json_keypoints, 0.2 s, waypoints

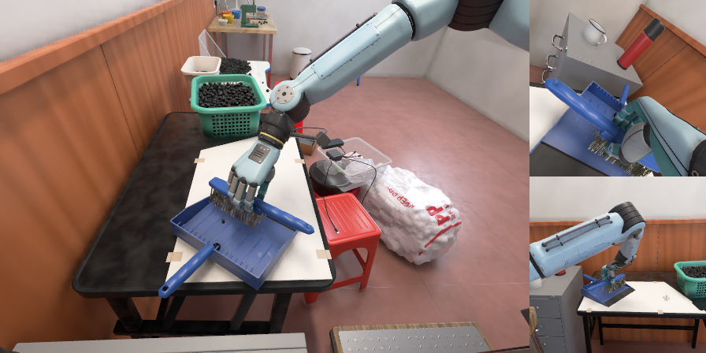R 440 571 85, -8 11 -99, -79 59 13, 30, tips 15 21 124, 21 66 126, 4 67 125, -12 67 122, -27 63 109. Camera 42 580 497, 77 -6 -64, -5 -100 4
{"arm": {"points": [449.3, 557.2, 204.0, 460.2, 555.7, 81.9, 420.1, 585.7, 88.3], "thumb": [14.7, 21.0, 124.4], "index": [20.6, 66.3, 125.5], "middle": [4.5, 66.7, 125.3], "ring": [-12.2, 67.2, 121.7], "little": [-27.5, 62.8, 109.3]}}

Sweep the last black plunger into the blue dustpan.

{"arm": {"points": [513.5, 534.9, 211.3, 517.4, 539.4, 90.2, 493.2, 565.1, 95.6], "thumb": [15.5, 52.9, 114.4], "index": [20.5, 50.6, 120.6], "middle": [5.1, 55.9, 121.4], "ring": [-11.8, 61.7, 120.0], "little": [-27.4, 63.6, 109.3]}}
